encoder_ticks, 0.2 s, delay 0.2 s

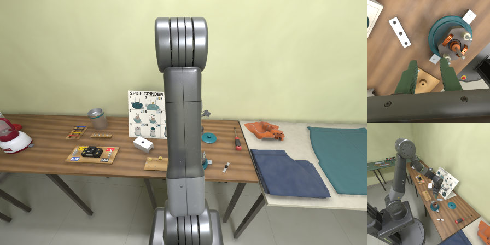R joints -6 34 102 0 45 -124, 479 -20 139, -1 0 -100, -77 -64 0, 34. Torso joints 487. Base. Camera -85 3 738, 76 3 -64, 4 -100 0
1977,2430,3203,2048,2562,639,34,487,0,0,2048

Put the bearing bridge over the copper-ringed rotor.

1962,2566,3109,2047,2518,476,35,487,0,0,2048
